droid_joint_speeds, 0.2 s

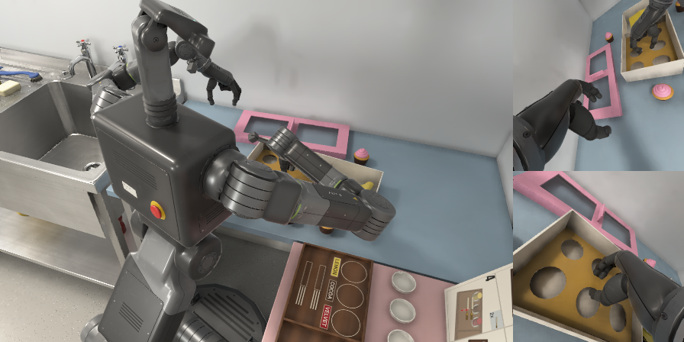R joints 58 36 -76 125 30 -86 68, 398 -64 33, 0 0 -100, 97 24 0, 27, tips 15 27 125, 24 68 126, 6 68 125, -10 42 57, -22 41 52. L joints 51 62 -33 119 82 -79 0, 419 236 174, 0 0 -100, -69 72 0, 61, tips 15 -9 125, 24 -85 126, 7 -85 125, -9 -40 66, -21 -39 60. Torso joints 319. Base. Camera -394 -568 857, 58 47 -66, 63 -77 1

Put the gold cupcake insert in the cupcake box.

[0.25, -0.03, 0.25, 0.16, 0.39, -0.32, -0.04, 0.67, 0.000, -0.017, 0.000, 0.000, 0.020, 0.000, 0.000, 0.022, 0.001, 0.000, -0.003, 0.005, 0.000, 0.000, 0.000, -0.21, -0.13, -0.17, 0.52, -0.27, 0.12, 0.24, 0.36, 0.000, 0.000, 0.000, 0.000, 0.000, 0.000, 0.000, 0.000, 0.000, 0.000, 0.000, 0.000, 0.000, 0.000, 0.000, 0.000, 0.000, 0.000, 0.00]
